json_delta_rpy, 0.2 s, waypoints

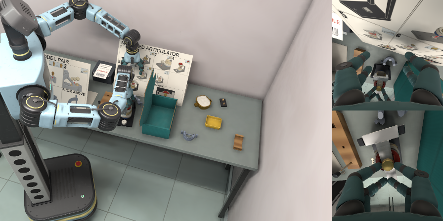R 449 5 934, -5 -7 -100, 81 -58 0, 23, tips 18 -19 130, 19 20 131, -19 7 127, -19 -8 127. L 535 193 991, 1 -1 -100, 98 -20 1, 72, tips 19 44 131, 19 -45 131, -19 -45 131, -19 44 131. Base. Camera 264 -1050 2193, 24 59 -77, 96 -28 8

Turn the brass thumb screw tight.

{"right": {"position": {"x": 0.4, "y": 0.1, "z": 7.9}, "rotation": {"roll": 0.0, "pitch": 0.0, "yaw": 0.5}, "grip": 0.34, "thumb": {"thumb_x": 0.0, "thumb_y": -8.5, "thumb_z": 1.0}, "index": {"index_x": 0.0, "index_y": 7.5, "index_z": 0.0}, "middle": {"middle_x": 0.0, "middle_y": 14.6, "middle_z": 3.1}, "ring": {"ring_x": 0.0, "ring_y": -13.6, "ring_z": 3.0}}, "left": {"position": {"x": 0.1, "y": -0.2, "z": 0.0}, "rotation": {"roll": 0.1, "pitch": 0.0, "yaw": 0.0}, "grip": 0.64, "thumb": {"thumb_x": 0.0, "thumb_y": -0.2, "thumb_z": 0.0}, "index": {"index_x": 0.0, "index_y": 0.4, "index_z": 0.0}, "middle": {"middle_x": 0.0, "middle_y": 0.4, "middle_z": 0.0}, "ring": {"ring_x": 0.0, "ring_y": -0.4, "ring_z": 0.0}}, "base": {"forward": 0.1, "left": -0.2, "turn_left": 0.0}}
